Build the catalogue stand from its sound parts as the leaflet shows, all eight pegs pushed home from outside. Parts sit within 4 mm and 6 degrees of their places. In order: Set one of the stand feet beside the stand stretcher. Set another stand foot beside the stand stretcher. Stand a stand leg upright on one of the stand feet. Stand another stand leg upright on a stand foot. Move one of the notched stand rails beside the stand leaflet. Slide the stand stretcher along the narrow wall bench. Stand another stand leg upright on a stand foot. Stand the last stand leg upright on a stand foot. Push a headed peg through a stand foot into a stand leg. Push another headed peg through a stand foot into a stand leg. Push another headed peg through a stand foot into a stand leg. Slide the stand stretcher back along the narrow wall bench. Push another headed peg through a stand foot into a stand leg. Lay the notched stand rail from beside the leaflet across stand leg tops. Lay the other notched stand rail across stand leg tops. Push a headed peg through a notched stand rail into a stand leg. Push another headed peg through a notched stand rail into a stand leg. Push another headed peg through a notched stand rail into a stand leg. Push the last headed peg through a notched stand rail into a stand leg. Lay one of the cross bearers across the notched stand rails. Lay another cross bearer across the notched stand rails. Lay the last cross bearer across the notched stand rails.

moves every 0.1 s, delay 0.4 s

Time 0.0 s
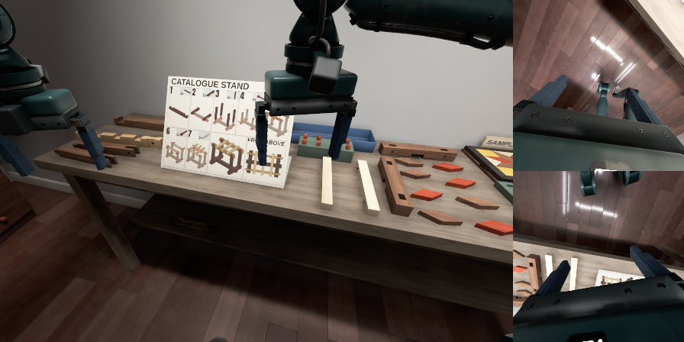C536 R516547322500600500401500484111e587504300 L415556327500600499599500515110e381513260 E491535

hold
R500498500 L500498500
R500494500e500494500 L500493500e500494500
R500487500e500486500 L500487500e500486500
R500481500e500481500 L500482500e500481500
R500477500e500479500 L500477500e500479500
R500474500e499478500 L500474500e501477500
R500476500e500478500 L500476500e501478500
R500478500e500478500 L500478500e500479500
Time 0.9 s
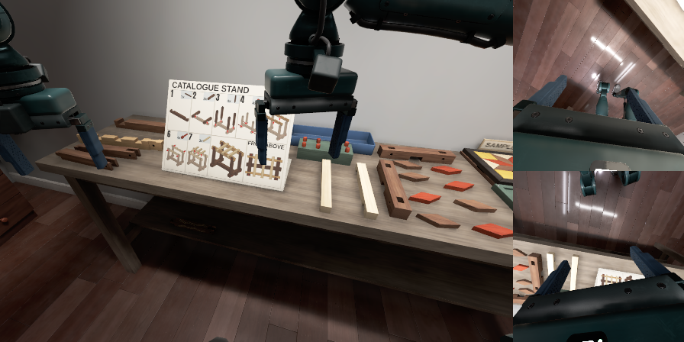C536 R516547322500600500401500484111e587505300 L414556327500600499599500515110e381514260 E491535

R500479500e500478500 L500479500e500479500
R500479500e500479500 L500479500e500479500
R500480500e500480500 L500480500e500479500
R500480500e500480500 L500480500e500480500
R500481500e500480500 L500480500e500480500
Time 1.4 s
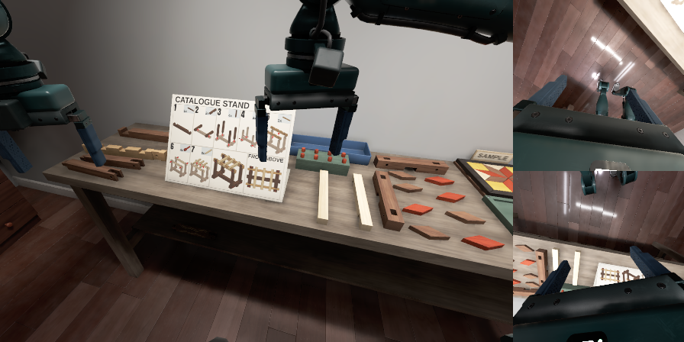C536 R516545322500600500401500484111e587505300 L415555327500600499599500515110e381514261 E491535

R500481500e500480500 L500481500e500481500
R500481500e500480500 L500481500e500480500
R500480500e500480500 L500480500e500480500
R500480500e500480500 L500480500e500480500
R500482500e500481500 L500482500e500481500
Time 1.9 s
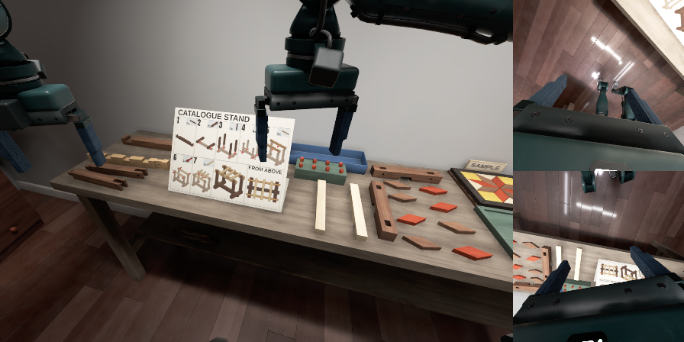C536 R516545322500600500401500484111e587505300 L414555327500600499599500515110e381513261 E491535

R500486500e501483501 L500487500e499483500
R500493500e501489501 L500493500e499489500
hold
hold
R500499500 L500499500
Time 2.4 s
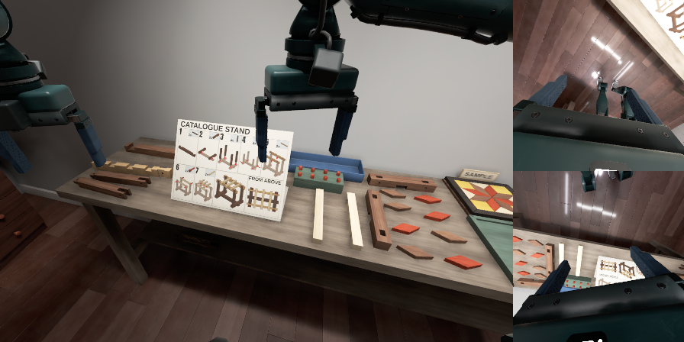C536 R516546322500600500401500484111e587504300 L415555327500600499599500515110e381513261 E491535

hold
hold
R504501502501500500500 L495502498502500500500
R510503504502500500500 L489506495504500500500
R519506508503500499500 L480510490508501501500
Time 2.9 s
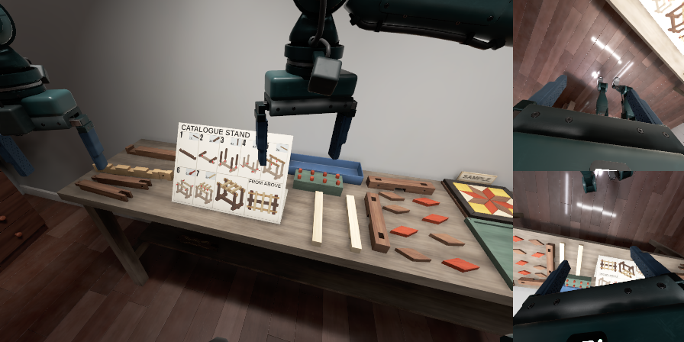C536 R516547322500600500401500484111e587504300 L414557327500600499599500515110e381513260 E491535

R528509512504501499500 L472513486512501502500
R536512514505502500500 L469513484513500502500
R542514516507502500500e533515484 L470512484512499502500
R544514517507502500500e532516482 L479508488509499502500
R542513517506502500500e529518482 L488505492505499501500
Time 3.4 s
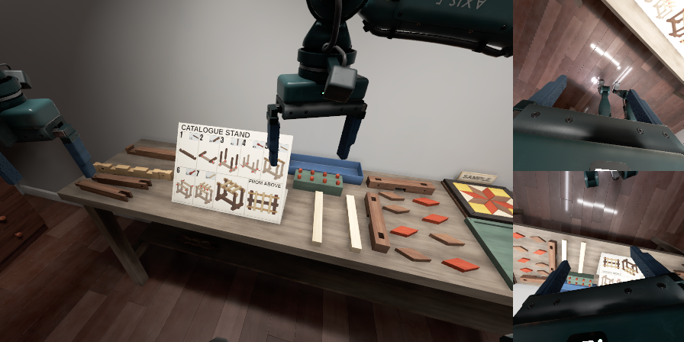C536 R521548324501600503401501484111e591506299 L410559324500600506599499515110e376516254 E491535

R541514516505502500500e527519482 L494502496502500501500
R540514516505502501500e525519481
R539513515505500501500 L500500500500500500500
R537512514505499501500
R532511514504498501500
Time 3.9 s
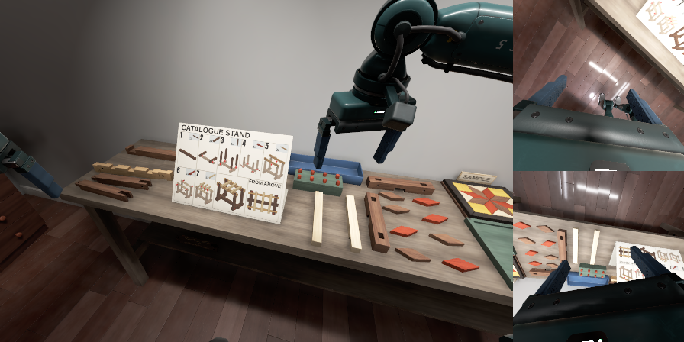C536 R545556334501599515401503488111e607515291 L396564317496597525599500516110e367526237 E491535

R527509512503497501500
R520506509503497501500
R513504506502498501500
R506502503
hold
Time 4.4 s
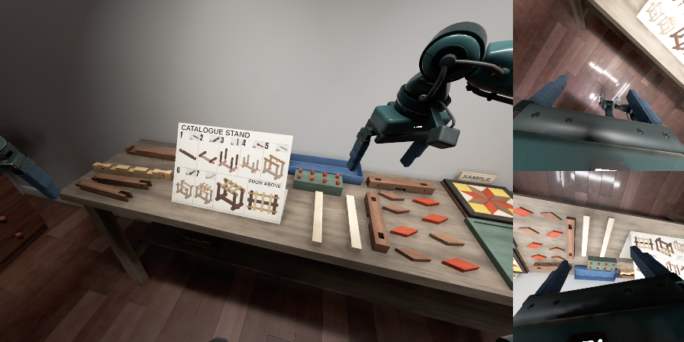C536 R564563342498597523401501487111e619525281 L396565317496597526599500515110e367527236 E491535

hold
hold
E505507
E519526
E533546
E537552
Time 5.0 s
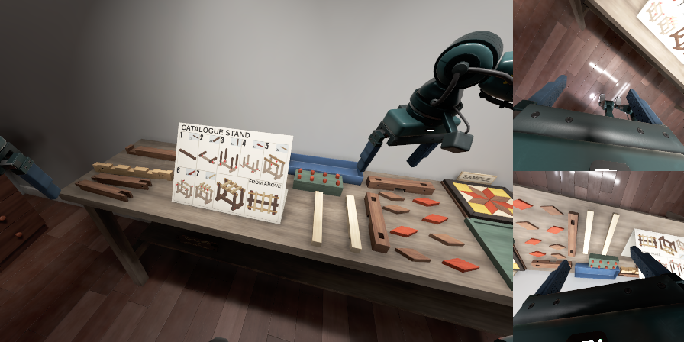C536 R569565344496597525401500485111e622529277 L396565317496597526599500516110e367527236 E491535

E527538
hold
hold
hold
hold
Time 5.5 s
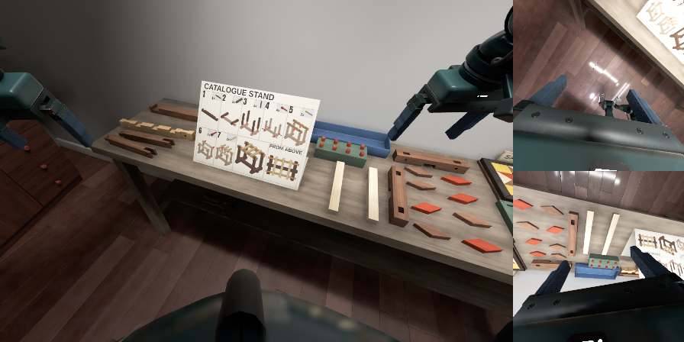C546 R583561336499597526400500497111e627525263 L408561331499597526600500503110e369523254 E498545

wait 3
B501498499
B504494498
B507489497
B510485495
B512481493
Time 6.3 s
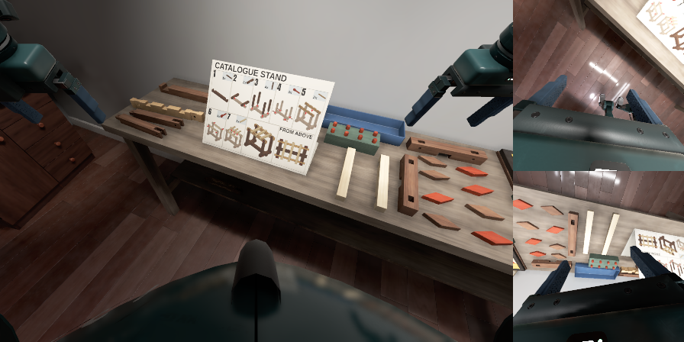C549 R586560334500597526400500500111e628524260 L411560334500597526600500500110e370522259 E500548

B515477492
B517474491
B519471490
B520468489
B522466489
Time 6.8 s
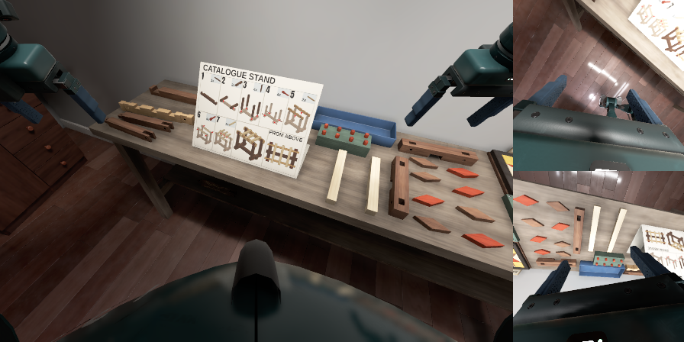C549 R586560334500597526400500500111e627524259 L411560334500597526600500500110e369522258 E500548

B523465488
B524463487
B524462487
B524462488
B524462487
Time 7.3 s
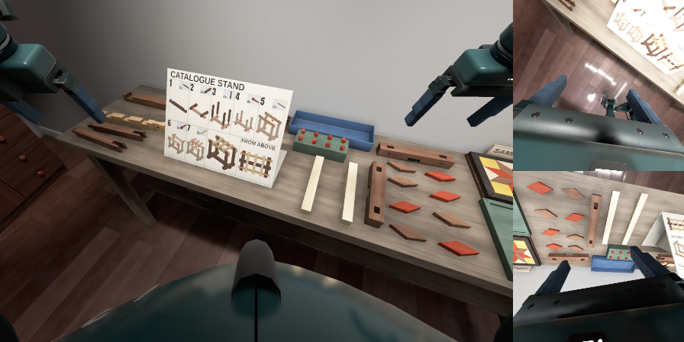C549 R586560334500597526400500500111e626524259 L411560334500597526600500500110e368522257 E500548

B523463487
B522465488
B522467489
B520469489
B519471490
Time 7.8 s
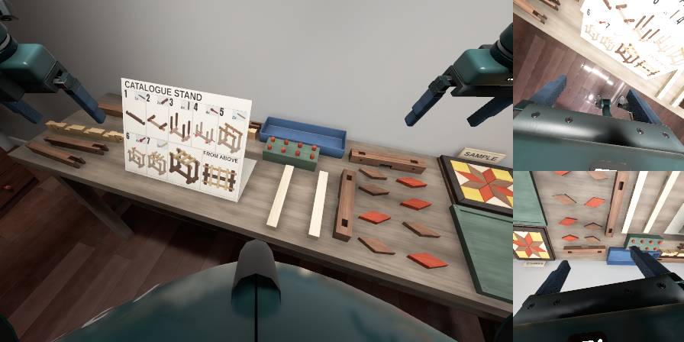C549 R586560334500597526400500500111e626524259 L411560334500597526600500500110e368522257 E500548

B517474491
B514478493
B511482494
B509486495
B507490496
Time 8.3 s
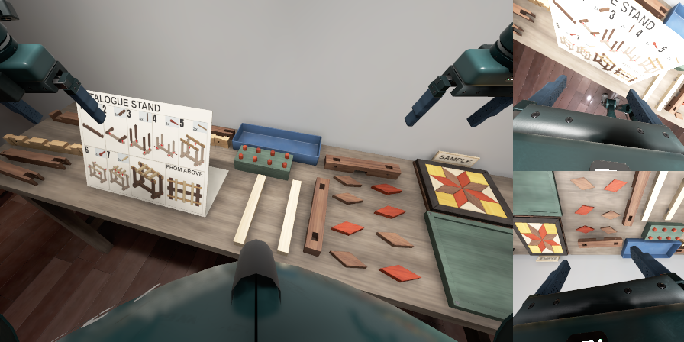C549 R586560334500597526400500500111e626524259 L411560334500597526600500500110e368522257 E500548

B504494498
hold
hold
hold
hold
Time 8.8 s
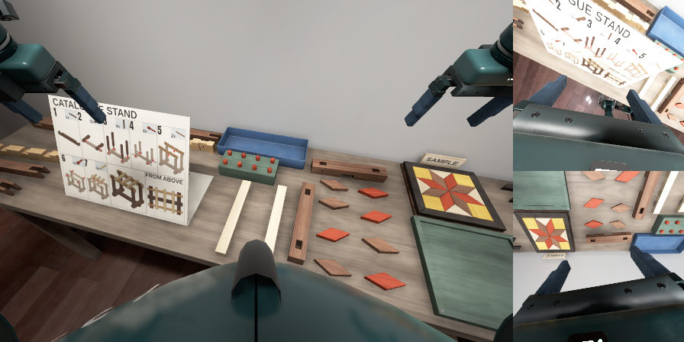C549 R586560334500597526400500500111e628524259 L411560334500597526600500500110e369522258 E500548

hold
hold
hold
R500504502499503501460
R501509504498508502460
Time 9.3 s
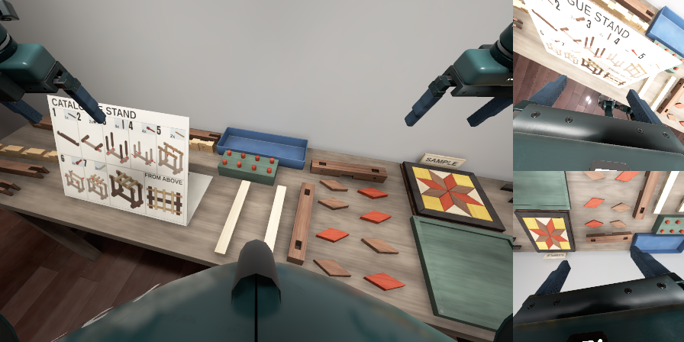C549 R586560334500597526400500500111e628524260 L411560334500597526600500500110e370522259 E500548

R502516508497514503460
R502522512496520503460
R501527516495526504460
R501531518495530504468
R502533520496531503500
R502535522497531503500e488501523
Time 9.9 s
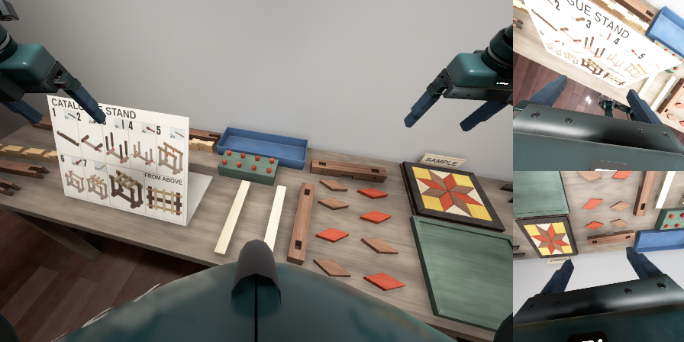C549 R587564336500597523401498512093e627524262 L411560334500597526600500500110e370522259 E500548

R502536523498531502500
R501536523499532502500
R500537523499531502500
R500537522499531502500
R500537521498531503500
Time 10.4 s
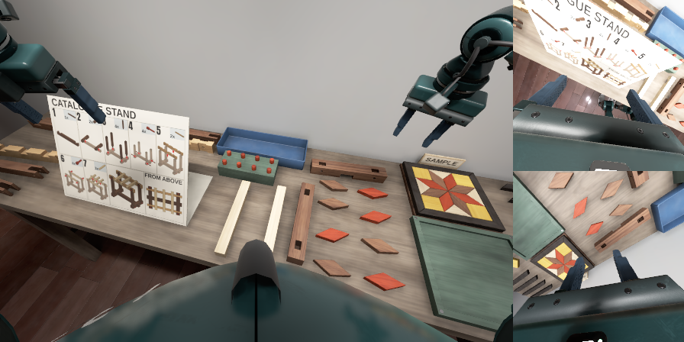C549 R587581346503599513422494562052e622525273 L411560334500597526600500500110e370522259 E500548

R500538520498532504500
R499539519498530504500
R500538518498527503500
R500534515499522502500e480518518
R500528511499515502500e483514513
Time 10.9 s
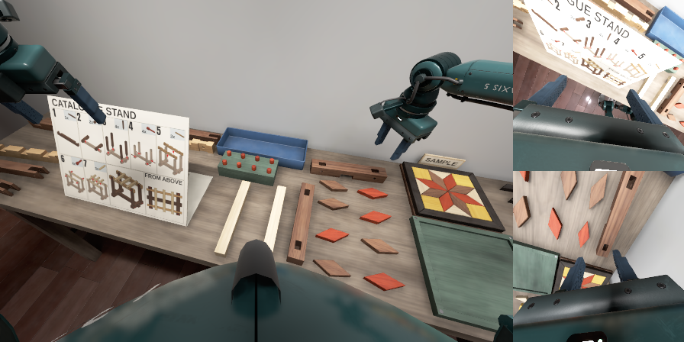C549 R587601358505600506471495596052e613531287 L411560334500597526600500500110e370522259 E500548

R500518506500508501500
R500509502
R500503501
hold
R500500500
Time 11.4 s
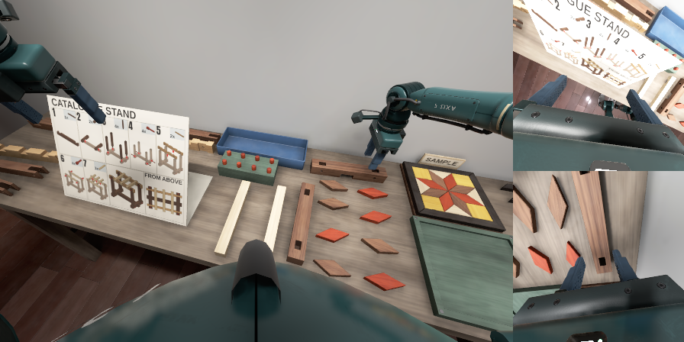C549 R587621367500600500516500599052e602541297 L411560334500597526600500500110e370522259 E500548

hold
hold
R500505500
R499510500
R498516500
R499520500500500501500
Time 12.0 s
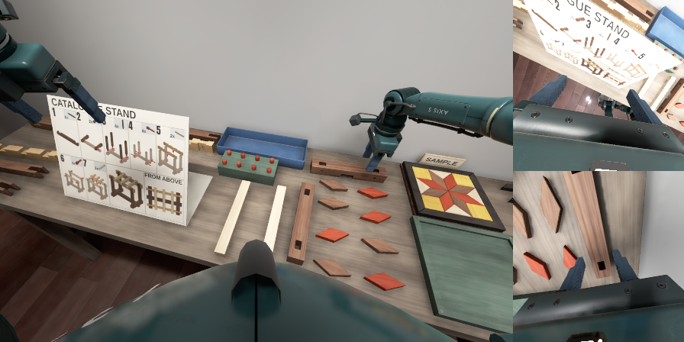C549 R587623367500600500519499598052e601542298 L411560334500597526600500500110e370522259 E500548

R499520500
R500517500
R500512500
R500508500
hold
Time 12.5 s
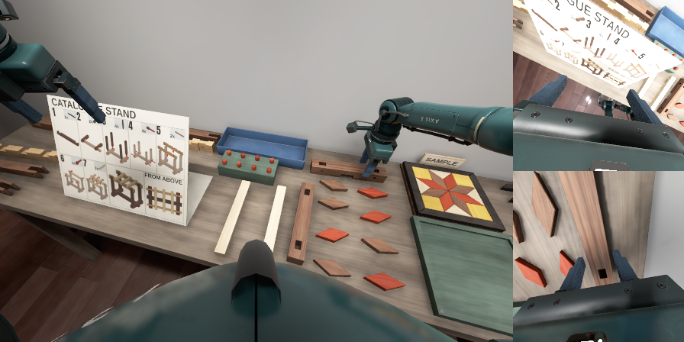C549 R586629367500600500519500598052e599546299 L411560334500597526600500500110e370522259 E500548

R500501500
R500500501
hold
hold
hold
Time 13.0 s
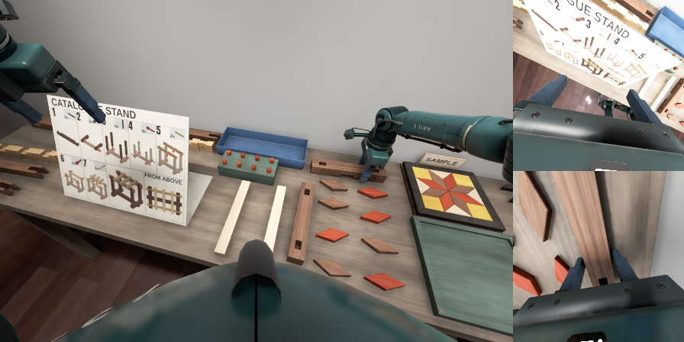C549 R586636367499600500519500598052e598550299 L411560334500597526600500500110e370522259 E500548

R500500500500500500460 L500500500500500500460
R500500500500500500460 L500500500500500500460
R500500500500500500460 L500500500500500500460
R500500500500500500460 L500500500500500500460
R500500500500500500490 L500500500500500500463
R500500500500500500490
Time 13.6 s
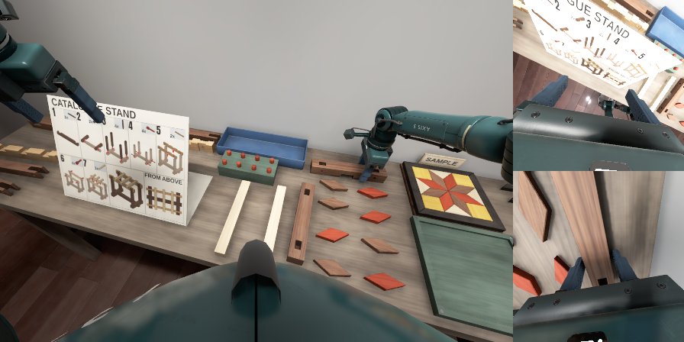C549 R586636368499600500519500598047e597550300 L411560334500597526600500500101e370522259 E500548

R500500500500500500490
hold
hold
hold
R500498500 L503501500
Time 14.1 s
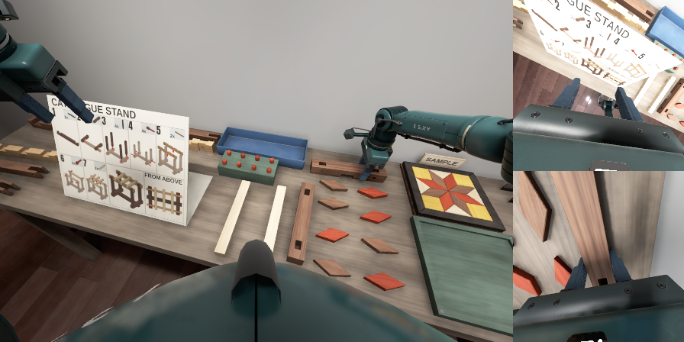C549 R586636368499600500519500598040e597550300 L411560334500597526600500500060e370522259 E500548

R500495500 L509504499500501500500
R500488500 L519507498
R500480499 L530511497501502500500
R500471496 L540514496501503499500
R500463492 L547517495500504499500e512490521
R499458487 L551519495501504499500e516488526
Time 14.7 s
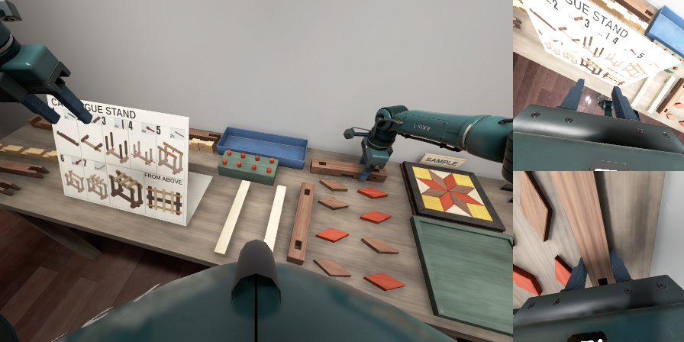C549 R586635367499600500519500598040e598549299 L413560334500597526600500499051e370522259 E500548

R499456481 L552519496501503499500e519489529
R499455477 L552520497501503499500e523490532
R499454475 L553521497501504499500e528492535
R499454475 L553521497501504499500e531494536
R499454475499500501500 L552521499502503499500e536496536
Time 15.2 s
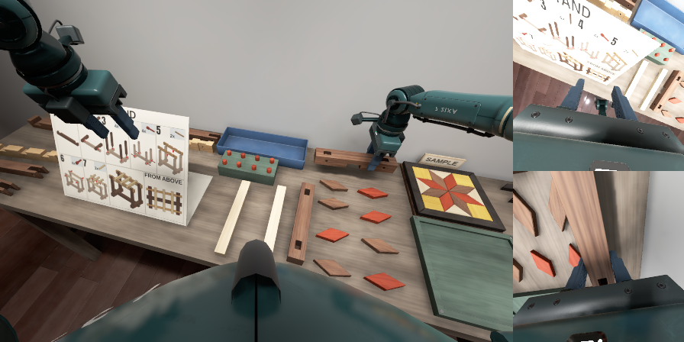C549 R586621365500600501518499598040e605539295 L432567332502596526600499495051e375518269 E500548

R498454475 L551522500502503499500e538499534
R498454475 L551524500502503499500e542502533
R499454475 L551524501502503500500
R499454475 L550524502502503500500
R499456477 L551525503502504500500
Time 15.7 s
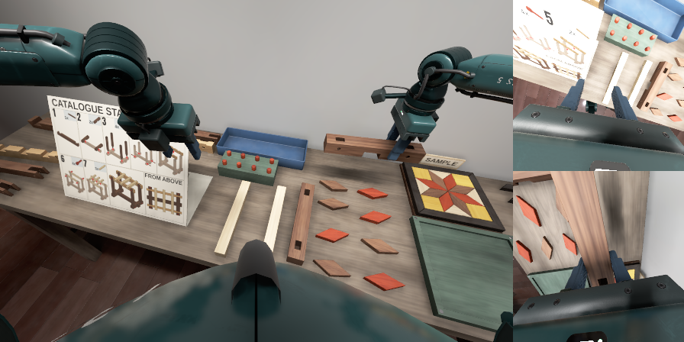C549 R586594351500600501518499598040e616527282 L464580330505596528599499488051e392514288 E500548

R498462480 L550525504502503500500e549514521
R498470484 L549525505501503499500e549514516
R499479489 L548525506501503500500
R499488494 L547526507502503500500
L546527507501504500500
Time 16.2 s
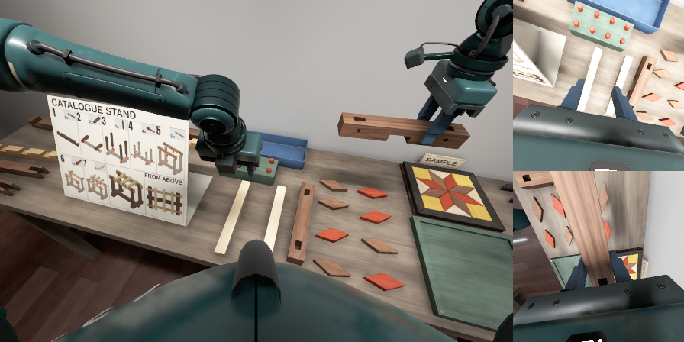C549 R586569338501600501518499598040e622521271 L492594330506595531598499482051e417518305 E500548

L542529506501504500500
L538530506501503500500e540524499
R500499500500500501500 L532530505501503500500e534523497
L523526504e524520496
L513520503e516514497
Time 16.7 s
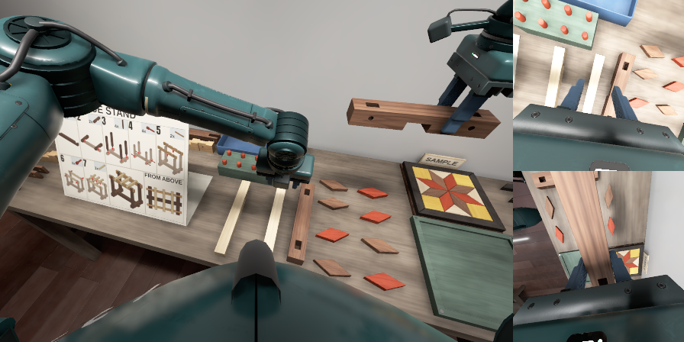C549 R586559332501600501518499598040e623519268 L516607332508594532597500477051e444528311 E500548

Re499499500 L506513502500501500500
L501505502
L499502501
hold
L500500500
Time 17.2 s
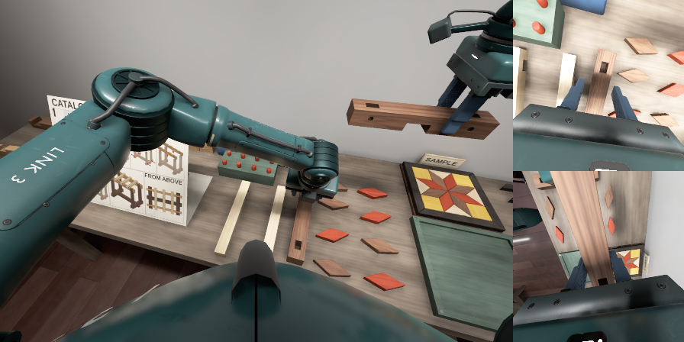C549 R586559332500600500518500598040e623519268 L534623334509594532596500472051e460539310 E500548

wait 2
L500504500
R500500500 L501510499
L501516499500500499500
L501519499
L501520499
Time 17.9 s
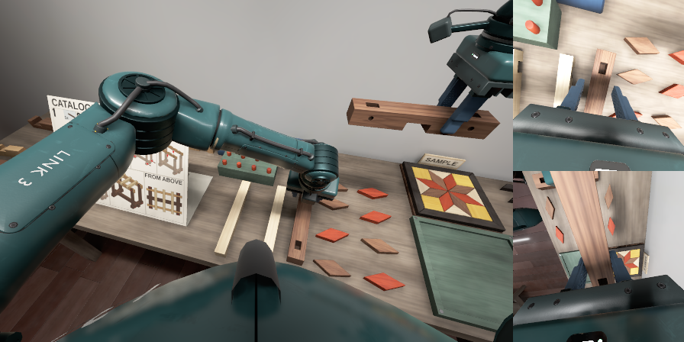C549 R586559332500600500518500598040e623519268 L534625335509594532596500471051e461540310 E500548

L500517500
L500513500
L500508499e500510499
L500504500
hold
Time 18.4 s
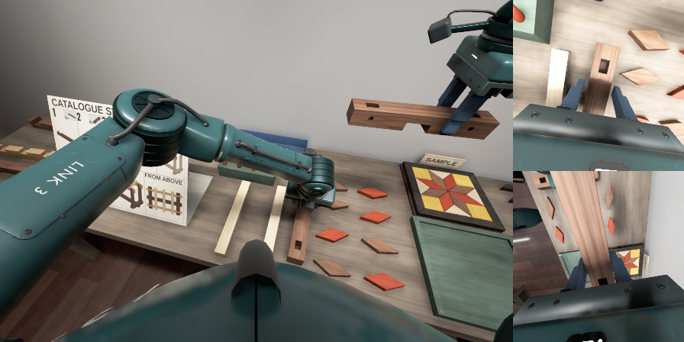C549 R586560332500600501518500598040e623519268 L535633334510594532596499471051e462546309 E500548

hold
hold
L500500500500500500460
L500500500500500500460
L500500500500500500460
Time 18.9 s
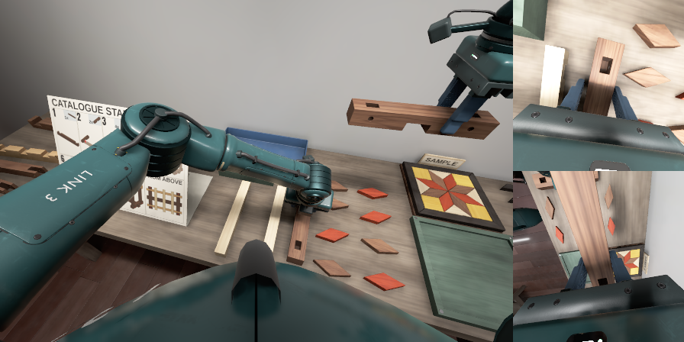C549 R586560332500600501518500598040e623519268 L535637334510594532596499471051e462550308 E500548

L500500499500500500460
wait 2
L500498500
L500494500
L500487500
L500478499
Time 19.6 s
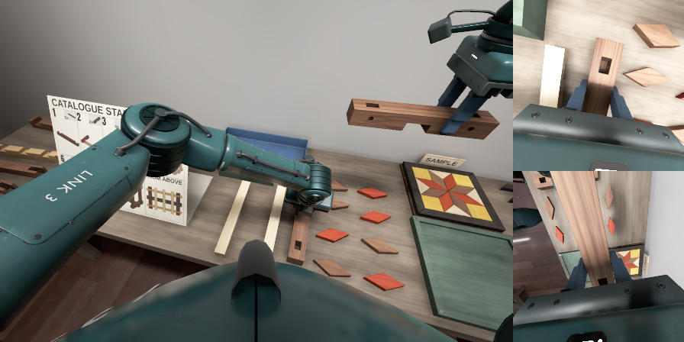C549 R586560332500600500518500598040e623519268 L535637334510594532596499471040e462550308 E500548

L500469496
L501462492
L502460485499500500500e495473503
L502460477e496473501
L502460471e498472499
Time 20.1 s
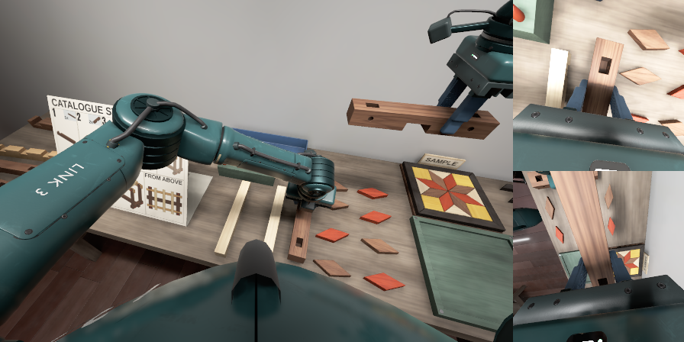C549 R586560332500600500518500598040e623519268 L535630334510594532596499471040e461547309 E500548

L501461467499500500500e499473498
L499463466
L498467470
L498476476501500500500
L499484484
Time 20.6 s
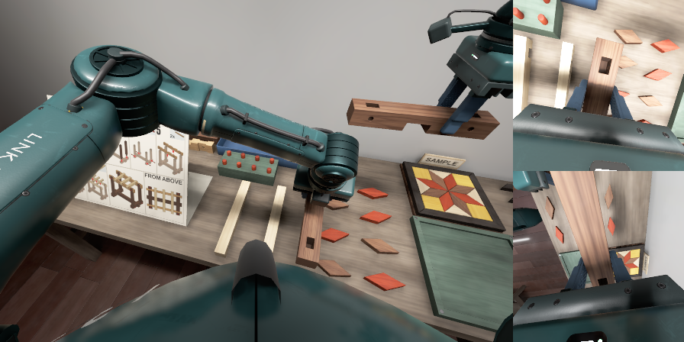C549 R586559332500600500518500598040e623518268 L536608323511594532596499471040e459533310 E500548

L499491491
hold
hold
hold
hold
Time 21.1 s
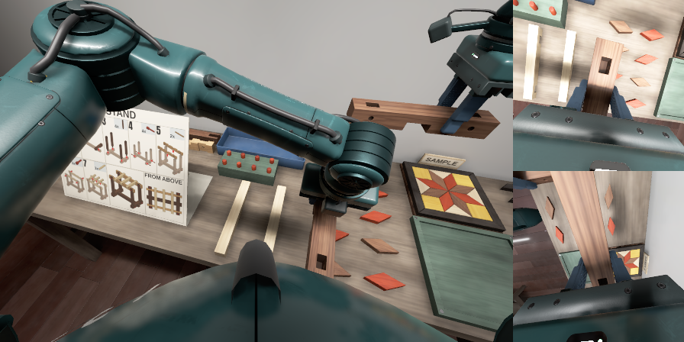C549 R586559332500600500518500598040e623519268 L535595310511594532596499471040e458523309 E500548

B500502500
B500503499
B500505499
B500506499
B500508498
B501509497
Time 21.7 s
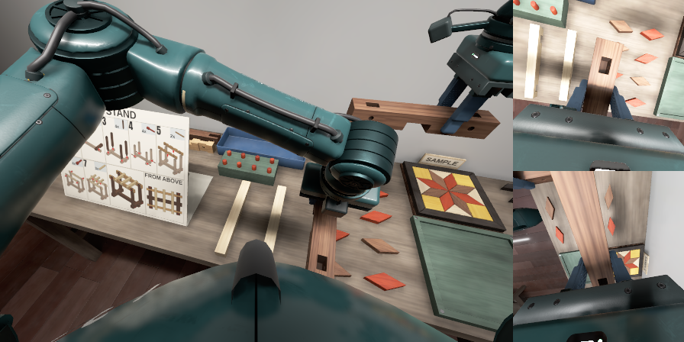C549 R586560332500600500518500598040e623519268 L534594310511594532596499471040e458523309 E500548

B501510497
L500499500 B500512497
B500514497
B501515497
B501516496
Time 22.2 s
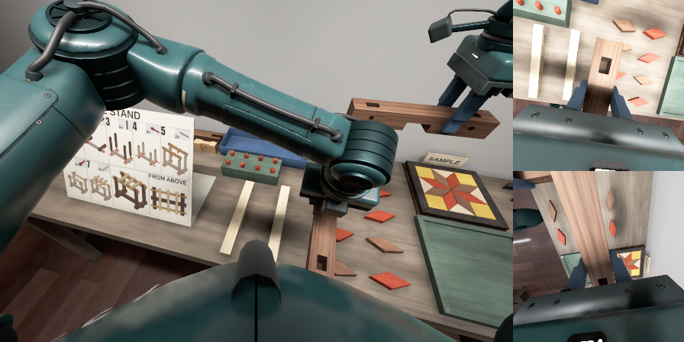C549 R586559332500600501518499598040e624519268 L535594310511594532596499471040e458523309 E500548

B501518495
B501519495
B501521495
B500522495
B500523495
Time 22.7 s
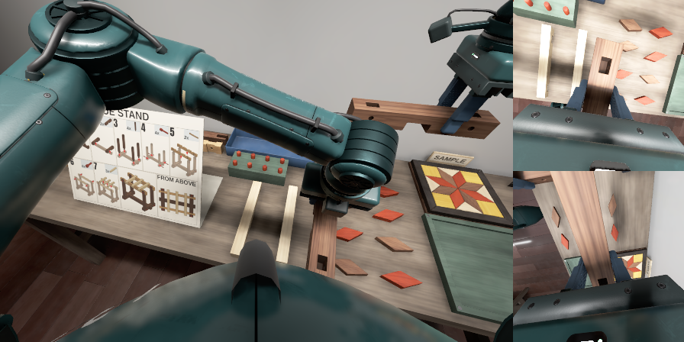C549 R586560332500600500518500598040e624519268 L535594309511594532596499471040e458523308 E500548

B501525494
B502526493
B501527493
B501528494
B501529493
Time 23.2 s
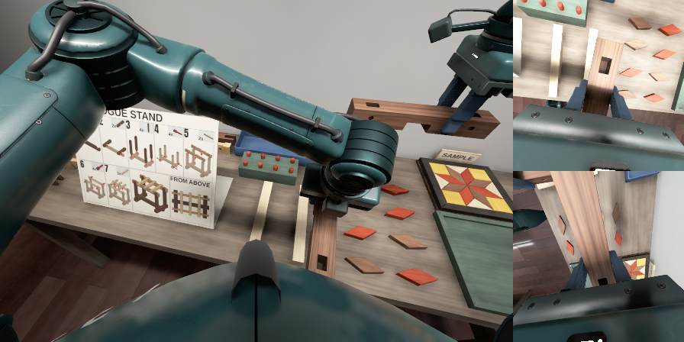C549 R586559332500600501518499598040e624519268 L535594310511594532596499471040e459523309 E500548

B501530493
B501531492
B502532492
B502534492
B501535492
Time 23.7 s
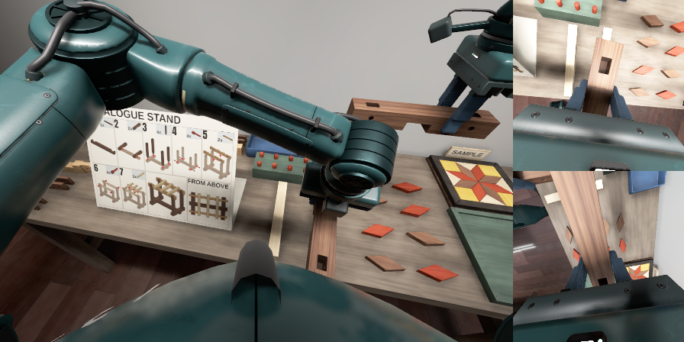C549 R586559332500600501518499598040e625519268 L535594310511594532596499471040e459523309 E500548

B501535491
B502535491
B502537491
B502537491
B501538491
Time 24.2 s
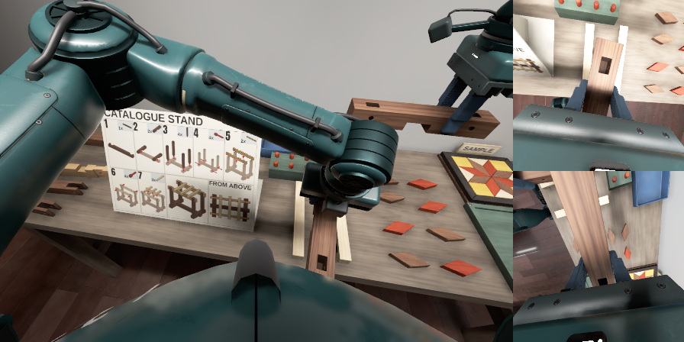C549 R586559332500600500518500598040e625519268 L535594310511594532596499471040e459523308 E500548

B501538491
B502538491
B502539491
B502540490
B502541490
